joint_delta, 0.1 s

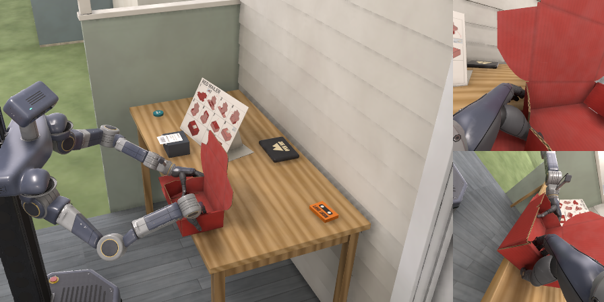R joints 25 68 -42 53 79 -90 -92, 631 -159 814, 35 7 -94, -19 98 0, 42, tips 15 33 125, 21 93 126, 4 87 125, -13 78 122, -29 68 110. L joints 48 67 -94 89 18 -25 104, 644 94 804, 38 -67 -64, -92 -28 -26, 96, tips 20 18 120, 21 -96 126, 4 -106 125, -13 -107 122, -28 -104 103. Torso joints 410. Base. Camera 547 -1663 2085, 11 84 -52, 99 -13 0

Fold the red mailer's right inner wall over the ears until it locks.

R498497499493497503498497t500502500i500500500m500499500r500500500l501497500 L501484502495473506494494t484496500i500505501m500500500r500500500l500498500 B500500500
